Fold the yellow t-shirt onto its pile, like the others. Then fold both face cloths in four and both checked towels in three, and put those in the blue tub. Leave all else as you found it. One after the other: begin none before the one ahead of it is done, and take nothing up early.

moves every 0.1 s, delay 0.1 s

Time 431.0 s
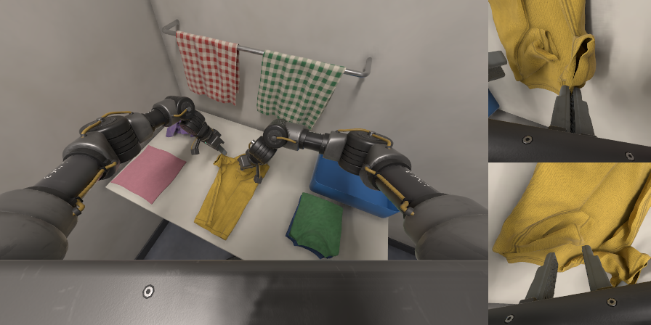C556 R506668355476593527409488459033e582592320 L479666375546589501434534567002e421584322 E500556

R517496476501485496500
R518496474502485496500
R518497472502485496500
R519498471501485496500
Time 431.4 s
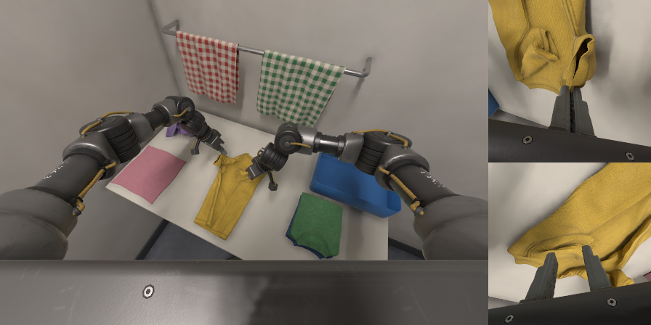C556 R514667344475594524421495439033e592591318 L479666375546589501434534567002e421584322 E500556

R518499472501486497500e519495496
R516499474501488497500
R513500479500491497500
R509500485500494498500
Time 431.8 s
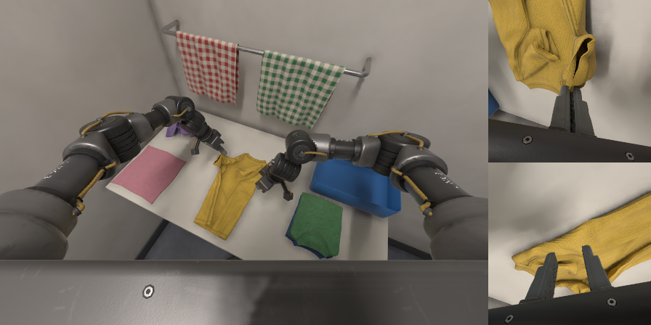C556 R521666333476595522433500426033e599590317 L479666375546589501434534567002e421584323 E500556

R504500491500497499500
hold
R500501500
hold
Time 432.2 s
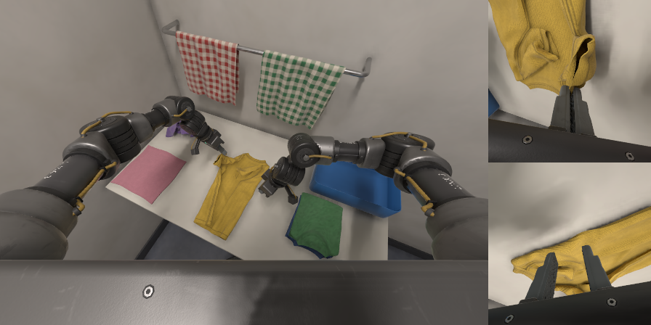C556 R522666330476595521435500424033e600590316 L479666375546589501434534567002e421584322 E500556

R500500499500499500500 L501499500
R499499495 L505497500
R497500490500498500500 L510495500501499501500
R495500485500497500500 L515493499502499502500
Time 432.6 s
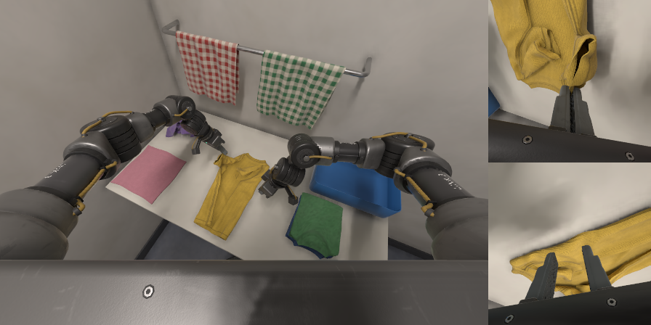C556 R522666328476595521436500423033e600590316 L482665375546589502433533567002e422584323 E500556

R494500480499496500500 L519492498503499502500
R492500478499495500500 L522493497503499502500
R491500478499494500500 L523496495503500502500
R491500479499494500500 L524501494503500501500
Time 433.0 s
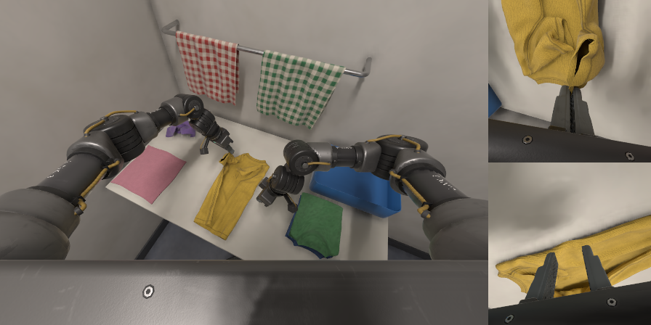C556 R519666320474595518442500419033e597592316 L491663374543590506432528568002e424584323 E500556

R490500480499495500500 L525506493503500501500
R490500482499495501500 L524510492502501501500
R490500483499495501500 L523513491502501501500e516505500
R490500484499496500500 L521515492502501502500e517505499
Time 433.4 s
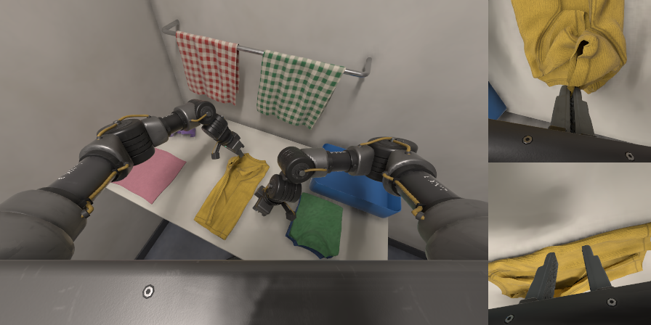C556 R515667311472595514449498414033e593594316 L501667370542590509432525569002e431587323 E500556

R489500484499496500500e486500504 L519515492502501502500
R488500484500495500500e483495507 L516517492502501502500
R488500484501495499500e480492510 L515519492502502502500
R488500485501496499500e480495508 L514519494502502501500
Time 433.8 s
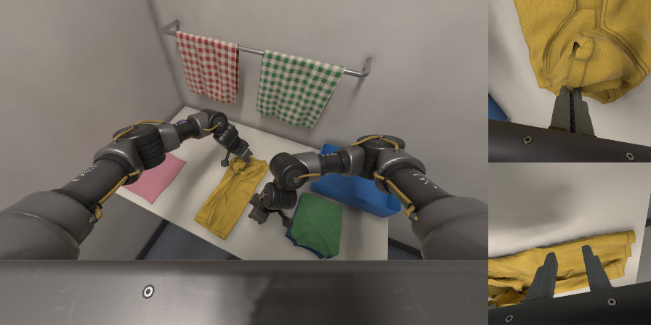C556 R510667304472595513454498411033e586593319 L509674367539591510433521572002e438590321 E500556

R490499488501497500500e483499503 L511518495502501501500
R492500491501497500500e486499503 L508515496
R494500493e488496504 L506510497501501501500
R497500496500499500500 L503506498
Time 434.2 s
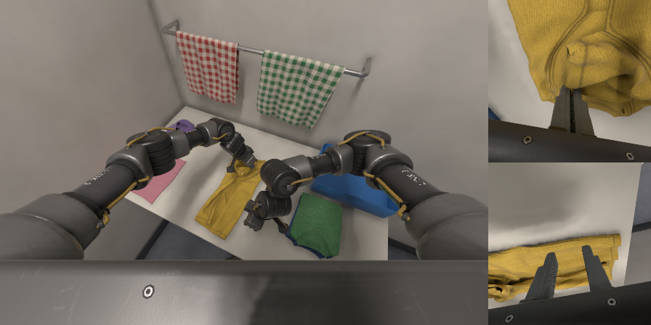C556 R506666300472595513458500409033e579592321 L513681365538592511434519573002e444593320 E500556

hold
hold
hold
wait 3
L498501496501502501500
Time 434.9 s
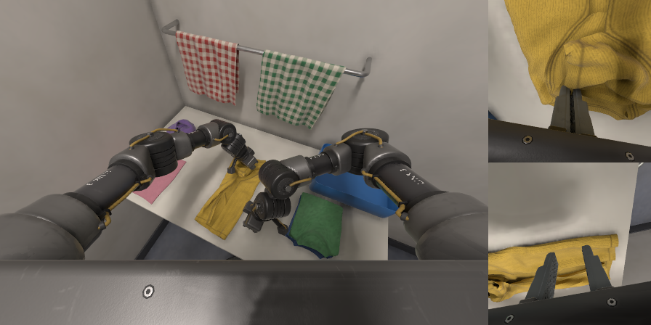C556 R506666300471595513458500409033e579592321 L513681365538592511434518573002e444594319 E500556

L496501491502505501500
L495502489503506501500
L495502490503506501500
L497501493
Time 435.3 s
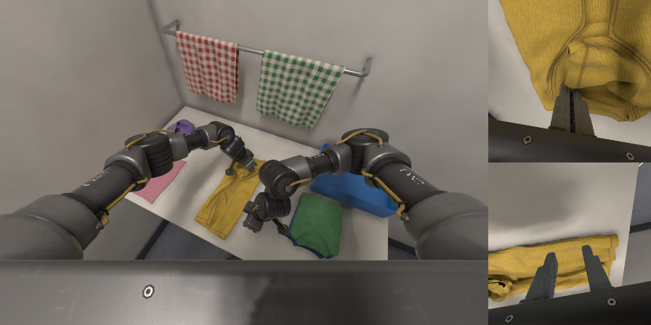C556 R506666300471595513458500409033e579592321 L511682361538592512439515578002e439595319 E500556

hold
hold
hold
L500500500500501500528
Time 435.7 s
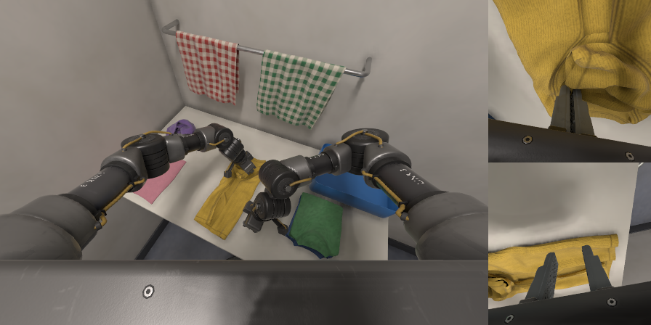C556 R506666300471595513458500409033e579592321 L511682360537592511441514579002e438595319 E500556

L500500500
L500500500500500500500
hold
hold
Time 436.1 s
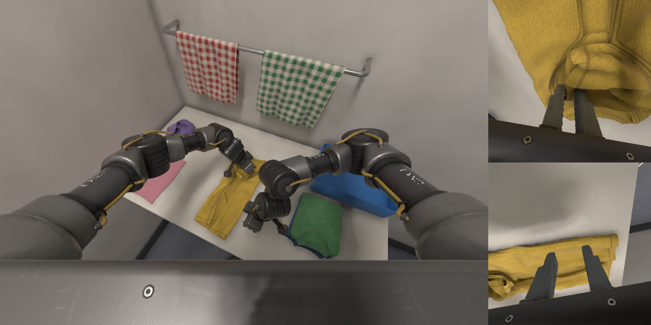C556 R506666300471595513458500409033e579592321 L511682360538592511441514580029e439595319 E500556

hold
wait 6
L506500496500500499500
L511499491499500498500
L510497490499501498500
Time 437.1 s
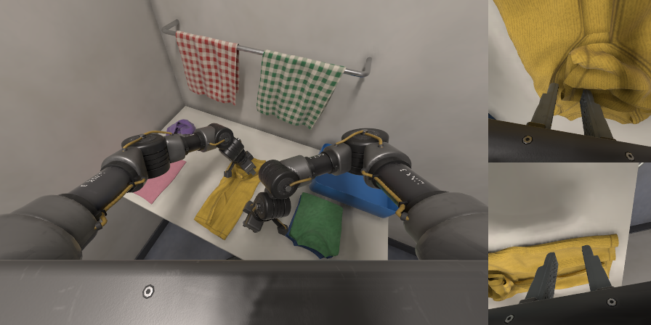C556 R506666300471595513458500409033e579592321 L513682359538592511441515580030e439596318 E500556

L504493492499502498500
L495482496499504499500
L488471501499506501500
L482470504499507502500
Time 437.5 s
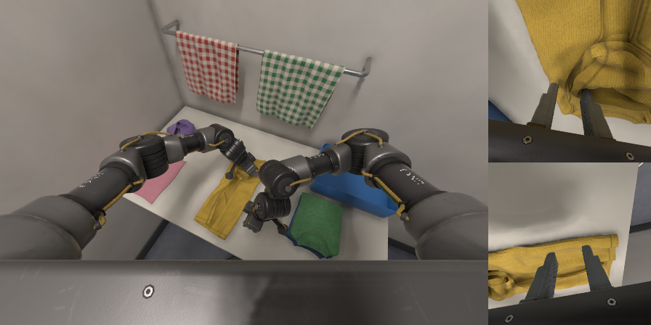C556 R506666300471595513458500409033e579592321 L513677357540591508445517582030e435592320 E500556

L480476504500508502500
L478484503501511502500
L477489502503513502500
L475493500503514502500
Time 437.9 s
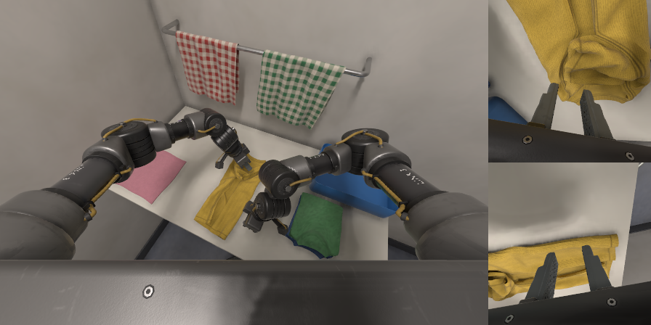C556 R506666300471595513458500409033e579592321 L504667358538592504457514589030e428586323 E500556

L472494499503515502500e480486502
L470495497503515502500e478487501
L469496497503515502503e477489499
L466497496503515502500e475490498
